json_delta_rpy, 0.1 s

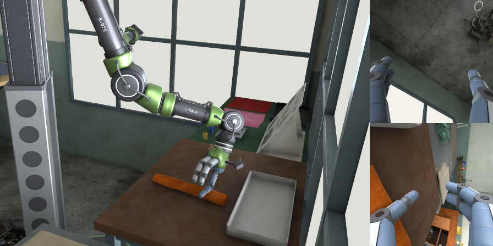R 399 -431 69, -65 -64 -41, -30 -28 91, 47, tips 0 -31 146, 12 33 147, -12 33 147. L 252 742 164, 0 0 -100, -100 0 0, 126, tips 0 75 145, 12 -74 147, -12 -74 147. Base. Camera 125 -1246 593, 24 90 -35, 97 -24 5

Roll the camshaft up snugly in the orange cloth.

{"right": {"position": {"x": 0.4, "y": -0.1, "z": -0.4}, "grip": 0.40}, "left": {"position": {"x": 0.3, "y": -0.4, "z": 0.2}}}
